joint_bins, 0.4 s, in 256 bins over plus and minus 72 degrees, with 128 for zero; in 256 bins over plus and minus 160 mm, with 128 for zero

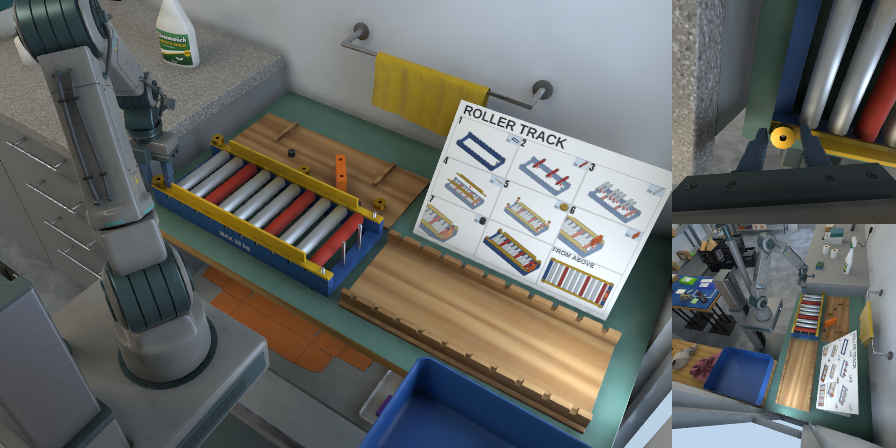R joints -63 25 -18 118 12 38 19, 351 324 79, 0 0 -100, 31 -95 0, 40. Torso joints 476. Base. Camera -247 -539 912, 59 39 -70, 56 -83 1

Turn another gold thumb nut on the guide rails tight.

147 126 150 128 113 127 54 93 128 128 128 128
